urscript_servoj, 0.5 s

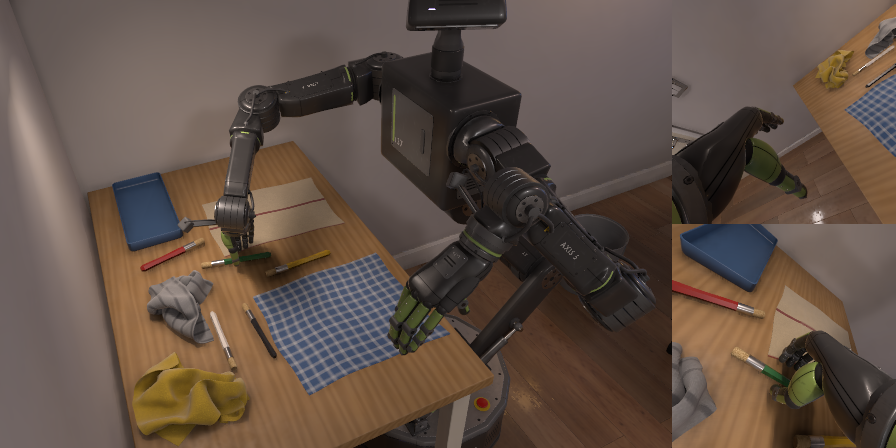R joints 85 12 -109 73 -99 105 -16, 496 -138 806, 0 0 -100, -22 -98 0, 38, tips 15 20 124, 21 73 125, 4 74 125, -12 74 122, -28 76 110. L joints -8 71 52 120 81 -102 15, 338 457 1065, 0 0 -100, -100 0 0, 96, tips 15 12 123, 21 -106 124, 4 -106 125, -13 -107 122, -28 -104 102. Torso joints 379. Base. Camera 677 915 1672, -31 -73 -60, -91 42 -4
servoj([1.4876, 0.2081, -1.9048, 1.2691, -1.7232, 1.8290, -0.2724]) # right
rq_move(153) # right
set_thumb([0.015, 0.020, 0.124]) # right
set_index([0.021, 0.073, 0.125]) # right
set_middle([0.004, 0.074, 0.125]) # right
set_ring([-0.012, 0.074, 0.122]) # right
set_little([-0.028, 0.076, 0.110]) # right
servoj([-0.1361, 1.2315, 0.9126, 2.0994, 1.4133, -1.7761, 0.2562]) # left
rq_move(0) # left
set_thumb([0.015, 0.012, 0.123]) # left
set_index([0.021, -0.106, 0.124]) # left
set_middle([0.004, -0.106, 0.125]) # left
set_ring([-0.013, -0.107, 0.122]) # left
set_little([-0.028, -0.104, 0.102]) # left
set_torso([0.379])
set_base([0.000, 0.000, 0.0000])

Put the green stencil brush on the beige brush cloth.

servoj([1.4694, 0.2046, -1.9118, 1.2578, -1.7361, 1.8076, -0.2704]) # right
rq_move(154) # right
set_index([0.021, 0.074, 0.125]) # right
set_base([0.000, 0.000, -0.0001])
